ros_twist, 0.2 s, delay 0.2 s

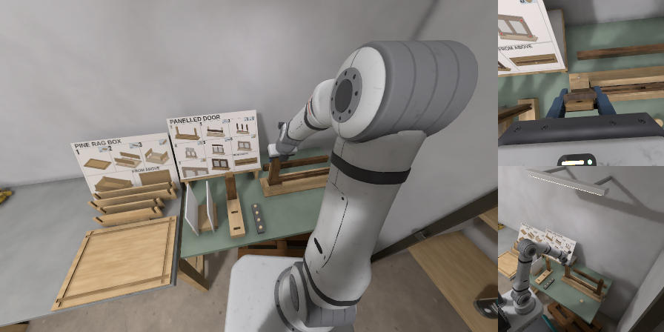R 554 61 227, 40 11 -91, 25 -97 0, 45. Base. Camera 2 155 766, 68 4 -73, 6 -100 0

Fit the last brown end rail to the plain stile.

twist: {linear: {x: 0.000, y: 0.000, z: 0.000}, angular: {x: 0.00, y: 0.00, z: 0.00}}
gripper: {position: 0.063}
cmd_vel: {linear: {x: 0.000, y: 0.000}, angular: {z: 0.00}}
